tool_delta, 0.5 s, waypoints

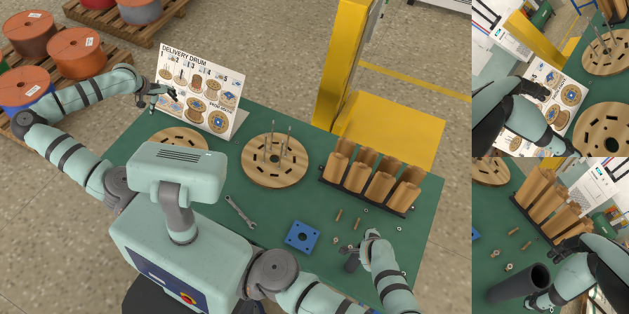R 376 1090 426, 0 100 0, 45 0 90, 62, tips 13 2 105, 18 77 106, 3 77 105. L -263 943 880, 0 100 0, -76 0 -64, 81, tips 13 10 103, 18 -89 104, 3 -90 105. Base. Camera 1289, -1 82 57, 100 1 0

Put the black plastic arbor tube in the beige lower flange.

R500500525500500500501t500500500i500500500m500499500 L500500500 B500500500
